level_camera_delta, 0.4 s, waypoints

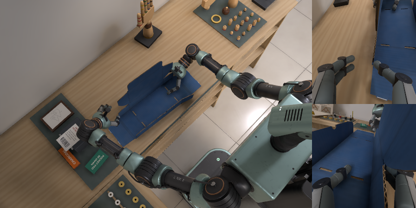R 29 1378 642, -65 41 -65, -76 -22 61, 58, tips 0 -38 146, 12 37 147, -12 38 146. L -221 1350 489, 33 74 59, 75 18 -64, 44, tips 0 31 145, 12 -29 147, -12 -30 147. Base. Camera 1402, -1 93 37, 100 1 0

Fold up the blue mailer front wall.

R503517498504500500510t500489501i500497500m500500500 L499501506498500500501t500500500i500499500m500500499 B500500500
